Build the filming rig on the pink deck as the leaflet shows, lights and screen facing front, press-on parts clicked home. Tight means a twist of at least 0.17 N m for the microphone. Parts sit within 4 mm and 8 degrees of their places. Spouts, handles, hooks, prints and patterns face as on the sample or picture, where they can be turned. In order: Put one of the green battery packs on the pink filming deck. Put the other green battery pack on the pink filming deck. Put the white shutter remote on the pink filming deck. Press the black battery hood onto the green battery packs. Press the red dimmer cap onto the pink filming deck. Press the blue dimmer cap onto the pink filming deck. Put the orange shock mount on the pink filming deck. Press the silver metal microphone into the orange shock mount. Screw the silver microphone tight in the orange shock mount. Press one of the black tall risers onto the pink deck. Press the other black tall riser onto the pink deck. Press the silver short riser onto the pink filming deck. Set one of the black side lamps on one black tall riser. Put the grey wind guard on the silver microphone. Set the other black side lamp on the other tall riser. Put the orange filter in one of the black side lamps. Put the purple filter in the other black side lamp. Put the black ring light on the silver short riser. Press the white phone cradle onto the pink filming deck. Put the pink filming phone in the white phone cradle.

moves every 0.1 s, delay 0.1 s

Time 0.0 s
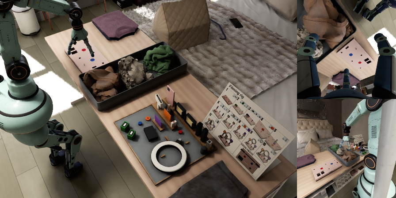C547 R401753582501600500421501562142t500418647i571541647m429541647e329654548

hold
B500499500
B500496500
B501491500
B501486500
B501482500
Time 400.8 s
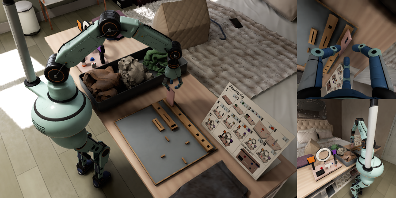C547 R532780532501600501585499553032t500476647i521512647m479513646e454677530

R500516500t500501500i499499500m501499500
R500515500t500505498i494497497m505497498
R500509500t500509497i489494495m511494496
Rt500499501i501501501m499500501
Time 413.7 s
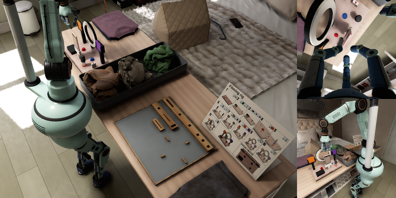C547 R374746638505600505417507444024t500480647i517510646m484510646e383649557

done
